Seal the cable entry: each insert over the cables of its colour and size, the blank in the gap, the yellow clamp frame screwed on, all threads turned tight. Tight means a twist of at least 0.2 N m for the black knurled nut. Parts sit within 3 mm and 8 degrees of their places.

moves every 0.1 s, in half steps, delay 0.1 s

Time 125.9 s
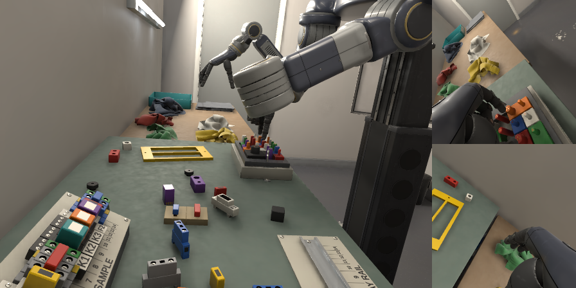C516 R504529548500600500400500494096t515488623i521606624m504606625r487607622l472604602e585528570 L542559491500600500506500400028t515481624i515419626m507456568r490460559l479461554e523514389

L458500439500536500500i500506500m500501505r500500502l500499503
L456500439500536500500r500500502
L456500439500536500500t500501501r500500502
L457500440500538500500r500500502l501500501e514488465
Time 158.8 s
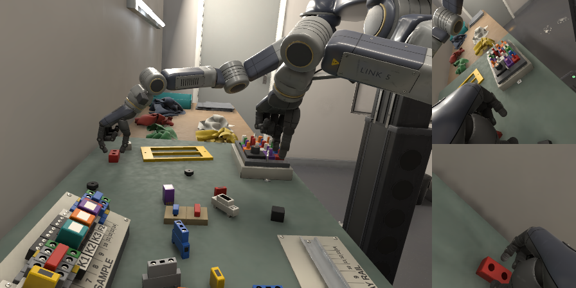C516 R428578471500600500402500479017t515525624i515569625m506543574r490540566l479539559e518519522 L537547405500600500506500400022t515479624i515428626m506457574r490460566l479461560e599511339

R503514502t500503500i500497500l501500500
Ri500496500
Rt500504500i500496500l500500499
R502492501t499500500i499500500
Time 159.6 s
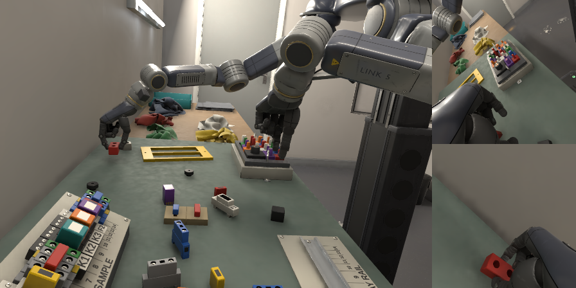C516 R430571471500600500403500475011t515529624i515565625m506543572r490540564l479539557e518518526 L537547405500600500506500400022t515479624i515428626m506457574r490460566l479461560e599511339

R543482512498466499500t501519494i503480493m500500497r500500497l501500497
R546490512500464500500m500500497
R548494513500462500500m500500497r500500497
R549494512498462499500t502520494m500500497r500500497l500500498
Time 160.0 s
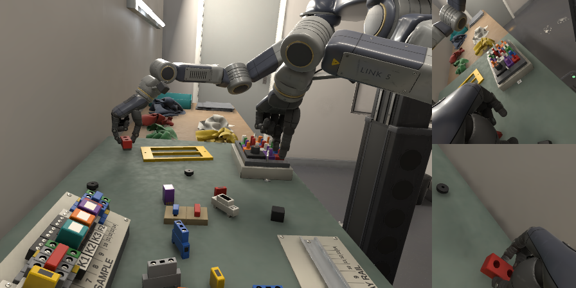C516 R440568474500600500413500450011t515529624i515565625m507544569r490540561l480539554e523522536 L537547405500600500506500400022t515479624i515428626m506457574r490460566l479461560e599511339

R549492512498464499500
R548492513500464500500m500500497r500501497l500501498e519504532
R548492513500462500500
R548494513500462497500
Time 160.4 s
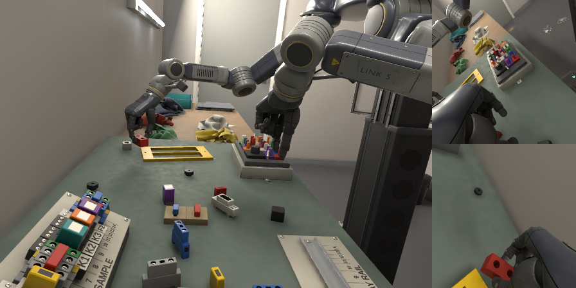C516 R450567476499600500431500428010t515529624i515565625m507544565r491540558l479540552e528524543 L537547405500600500506500400022t515479624i515428626m506457574r490460566l479461560e599511339

R549494512500464497500m500501498r499501499l500501499
R548492513500464500500
R549492512500462500500
R549492512500462500500r500501499l500501499
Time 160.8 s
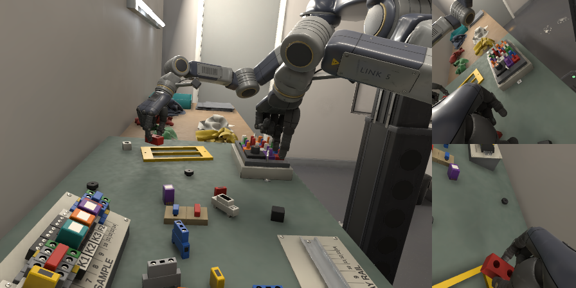C516 R460566478500600500453500412011t515529624i515565625m507545563r490541557l479541551e532525547 L537547405500600500506500400022t515479624i515428626m506457574r490460566l479461560e599511339

R548492513500464500500
R548494513498464499500
R548494513500462497500e505494514
R548492513501462498500e502492514
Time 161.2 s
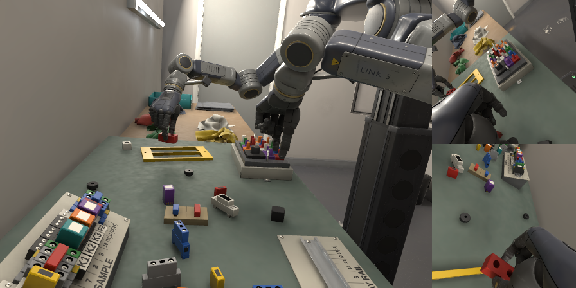C516 R470564481500600500480500402011t515529624i515565625m507545563r490542556l478542551e535526550 L537547405500600500506500400022t515479624i515428626m506457574r490460566l479461560e599511339

R547492510500464500500e504494511
R549494512500464500500
R549492512500462500500
R548492513501462498500
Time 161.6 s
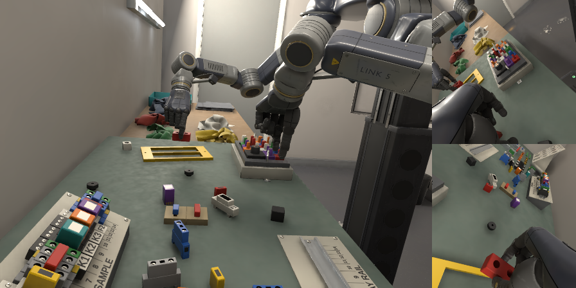C516 R481563483499600500508500400011t515529624i515565625m507545563r490542556l478542551e537525552 L537547405500600500506500400022t515479624i515428626m506457574r490460566l479461560e599511339

R548492513501464498500
R549494512498464499500
R549494512498464499500
R548492513501462498500
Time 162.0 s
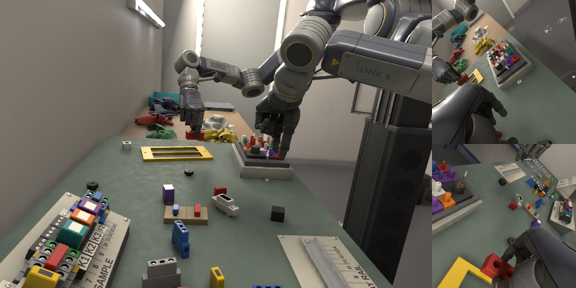C516 R490562485500600499532499405011t515529624i515565625m507545563r490542556l478542551e538525553 L537547405500600500506500400022t515479624i515428626m506457574r490460566l479461560e599511339

R546492512501462498500e496490509
R547492510500464500500e498490509
R548494513500464500500e501494506
R549494512500464500500e499496504
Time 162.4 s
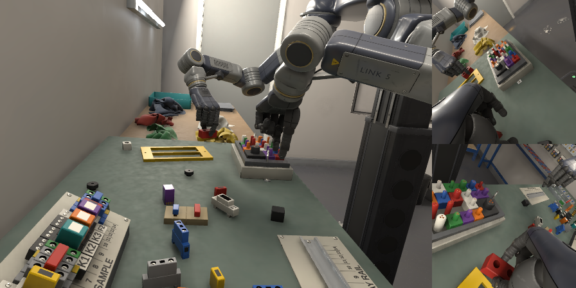C516 R501560488500600500560500420011t515529624i515565625m507545563r490542556l478542551e538524555 L537547405500600500506500400022t515479624i515428626m506457574r490460566l479461560e599511339

R549492512500464500500e497490508
R547492510501464498500e490472517
R546492512501462498500e485456524
R548494513500462500500e487460520
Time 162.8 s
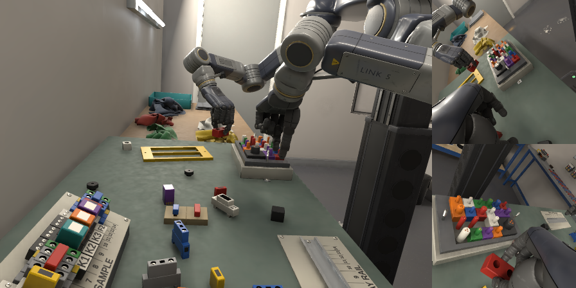C516 R511559490500600500580500440011t515529624i515565625m507545563r490542556l478542551e537518559 L537547405500600500506500400022t515479624i515428626m506457574r490460566l479461560e599511339

R548494513498464499500e486460515
R549492512498464499500e488462513
R549492512500464500500e484458511
R548494513501464498500e484460508
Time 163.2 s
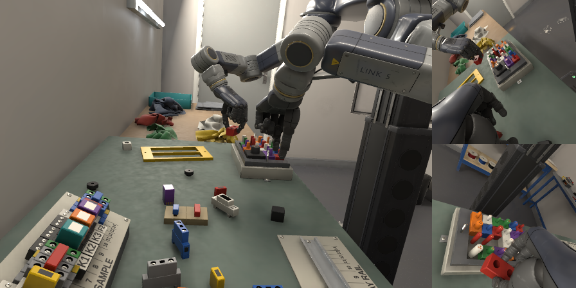C516 R520558492500600500592500462011t515529624i515565625m507545563r490542556l478542551e535512562 L537547405500600500506500400022t515479624i515428626m506457574r490460566l479461560e599511339

R546492512501464498500e481456506
R547492510500464500500e483462502
R544494511500464500500e485474496
R540496510498464499500e483474492
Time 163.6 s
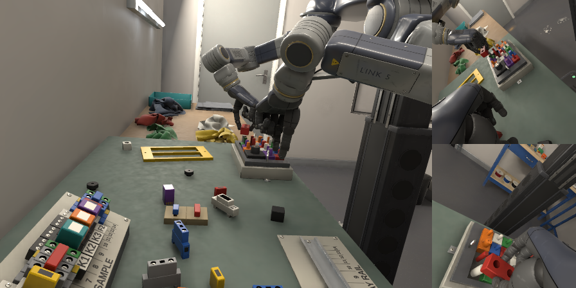C516 R531556495500600500600500492011t515529624i515565625m507545563r490542556l478542551e531502563 L537547405500600500506500400022t515479624i515428626m506457574r490460566l479461560e599511339

R534502508500472500500e484470495
R528506506500482500500e491482498
R516504505
hold
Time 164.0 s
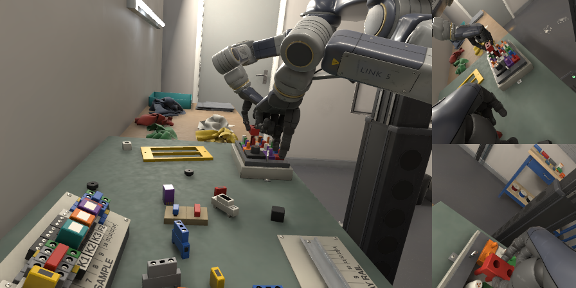C516 R537557496500600500600500507011t515529624i515565625m507545563r490542556l478542551e529498563 L537547405500600500506500400022t515479624i515428626m506457574r490460566l479461560e599511339

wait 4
R503500500
hold
hold
R499510502500498500500
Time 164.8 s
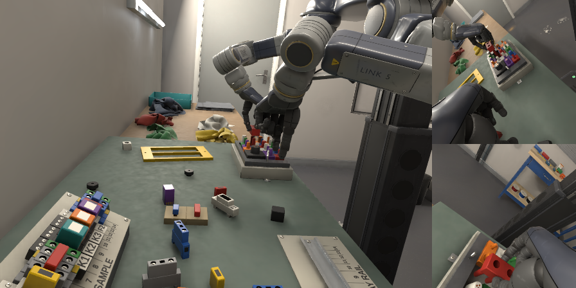C516 R537557496500600500600500507011t515529624i515565625m507545563r490542556l478542551e529498563 L537547405500600500506500400022t515479624i515428626m506457574r490460566l479461560e599511339

R498520503
R499522502
R502522501
R502522501
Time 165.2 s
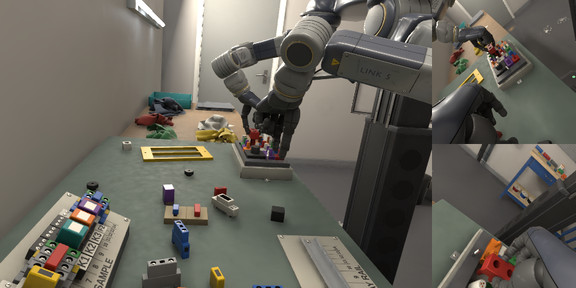C516 R536561496500600500600500508011t515529624i515565625m507545563r490542556l478542551e529500562 L537547405500600500506500400022t515479624i515428626m506457574r490460566l479461560e599511339

R502522501t501515496i502485496r500501500
R502514501t500505499i501495499
R500504500t500499500i500501500r500499500
Rt500498500i500502500r500499500
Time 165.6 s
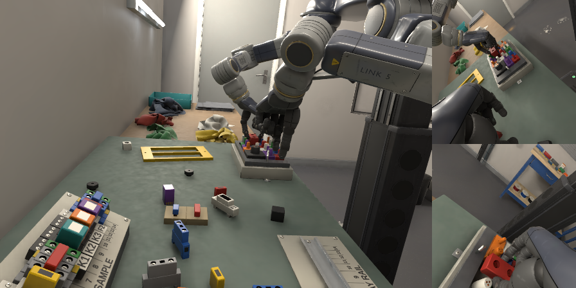C516 R537565496500600500600500507011t515529624i515566625m507545563r490542556l478542551e530502562 L537547405500600500506500400022t515479624i515428626m506457574r490460566l479461560e599511339

Rt500497500i500503500
Rt500496500i500503500
Ri500503500
Rt500497500m500499503r500499502l500499502
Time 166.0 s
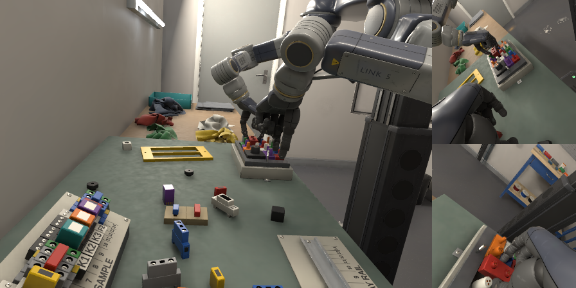C516 R536565496500600500600500507016t515526624i515569625m507545563r490541556l478542551e530502562 L537547405500600500506500400022t515479624i515428626m506457574r490460566l479461560e599511339

Rm500499504l501498502
Rt500498500
Rt500498500m500500502r500500502l500500502
Rt500498500l500500501
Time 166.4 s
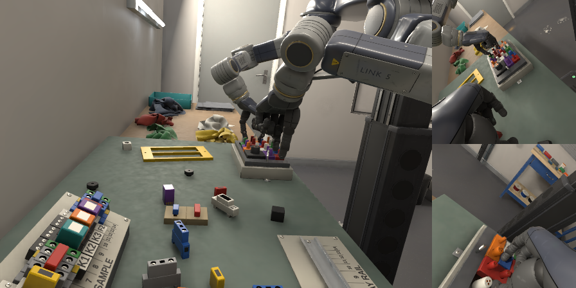C516 R536565496500600500600500507020t515523624i515571625m507544567r490541559l478540553e530502562 L537547405500600500506500400022t515479624i515428626m506457574r490460566l479461560e599511339

Rt500498500l500500501
Rr500500501
Rt501498501
R502496501t501495501i500503500m500500502r500500502l500500502
R499476502500502500500m500500504l500500503
R492458501500506500500t500497500i500503500m500500505r500500502l500500503e496478505
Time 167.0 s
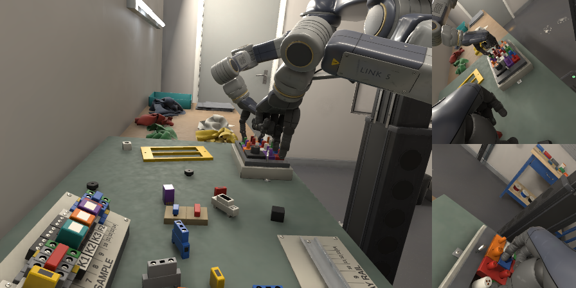C516 R536563496500600500600500507025t515518625i515573625m507544569r490541561l478540555e530501562 L537547405500600500506500400022t515479624i515428626m506457574r490460566l479461560e599511339

R476466502500518500500t500500499m500500504r500500502l500500503e501480508
R463486500500530500500t500501500m500500503r500500502e507492510
R454498501500538500500r500500502e512500511
R453502502500538500500r500500502l501500501e512502511
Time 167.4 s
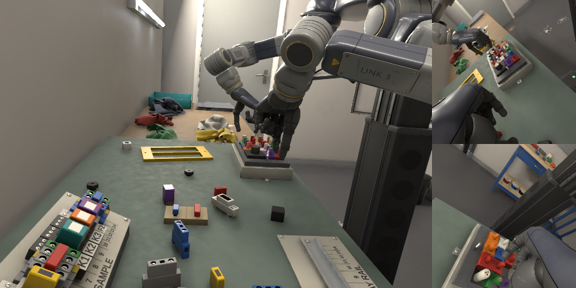C516 R530558496500600500600500491026t515518624i515575625m507544573r490541563l478540558e530499564 L537547405500600500506500400022t515479624i515428626m506457574r490460566l479461560e599511339

R450502503500538500500r500500502
R449502502499538502500
R452504501499536502500r500500501l500499501
R454504501500536500500
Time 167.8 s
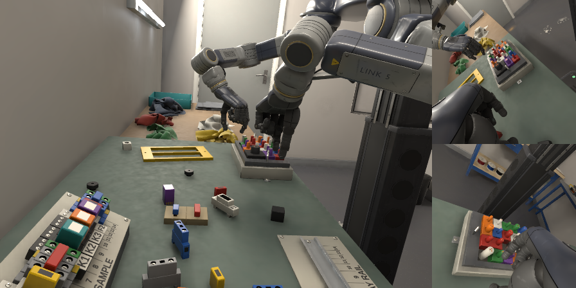C516 R518559496500600500593500463026t515518625i515575625m507544574r490541565l479540559e533500566 L537547405500600500506500400022t515479624i515428626m506457574r490460566l479461560e599511339

R457504500502538501500e505502504
R457504500502538501500e505500504
R454504501499536502500e506502505
R454506501499536502500
